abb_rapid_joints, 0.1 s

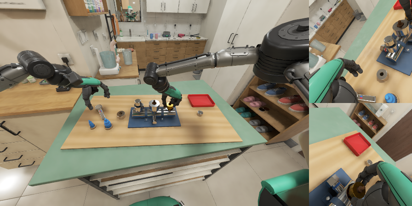R joints 116 28 -120 97 86 -99 146, 500 -179 971, 0 0 -100, 13 -99 0, 29, tips 15 24 125, 23 69 125, 6 69 125, -10 40 62, -20 39 56. L joints 80 57 -66 110 77 -67 15, 517 152 1033, -1 -1 -100, -81 58 0, 74, tips 15 -2 124, 24 -91 125, 6 -91 125, -10 -40 66, -21 -40 59. Torso joints 274. Base. Head -11 36. Camera 126 -16 1336, 73 -16 -66, -19 -98 2
T_ROB_R: MoveAbsJ [116.1,27.7,-120.1,96.6,85.6,-99.3,145.9], vmax, fine, tool0;
T_ROB_R: g_MoveTo 29.5;
T_ROB_R: Set_thumb [15.3,24.3,124.6];
T_ROB_R: Set_index [23.3,68.8,125.1];
T_ROB_R: Set_middle [6.5,68.6,125.1];
T_ROB_R: Set_ring [-9.6,40.1,61.8];
T_ROB_R: Set_little [-20.5,39.2,55.8];
T_ROB_L: MoveAbsJ [79.8,57.4,-66.0,109.8,76.7,-67.1,15.4], vmax, fine, tool0;
T_ROB_L: g_MoveTo 74.3;
T_ROB_L: Set_thumb [15.0,-1.9,124.4];
T_ROB_L: Set_index [23.9,-91.1,125.3];
T_ROB_L: Set_middle [6.4,-91.3,125.3];
T_ROB_L: Set_ring [-10.1,-39.9,65.9];
T_ROB_L: Set_little [-21.2,-39.6,59.0];
Set_torso [274.1];
Set_base [0.0,0.0,0.0];
Set_head [-11.3,36.4];

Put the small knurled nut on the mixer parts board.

T_ROB_R: MoveAbsJ [121.2,35.7,-123.4,110.0,72.5,-87.6,126.1], vmax, fine, tool0;
T_ROB_R: g_MoveTo 14.7;
T_ROB_R: Set_thumb [16.6,43.0,119.6];
T_ROB_R: Set_index [22.3,60.2,123.3];
T_ROB_R: Set_middle [6.3,60.0,122.2];
T_ROB_R: Set_ring [-9.6,40.0,59.2];
T_ROB_R: Set_little [-20.2,39.2,54.6];
T_ROB_L: MoveAbsJ [80.1,57.3,-65.8,109.8,76.8,-67.4,15.5], vmax, fine, tool0;
T_ROB_L: g_MoveTo 74.2;
T_ROB_L: Set_thumb [15.4,-2.2,124.3];
T_ROB_L: Set_index [23.9,-91.3,125.3];
T_ROB_L: Set_middle [6.4,-91.5,125.3];
T_ROB_L: Set_ring [-10.1,-39.8,65.5];
T_ROB_L: Set_little [-20.9,-39.6,59.2];
Set_torso [271.6];
Set_base [0.0,-0.1,0.0];
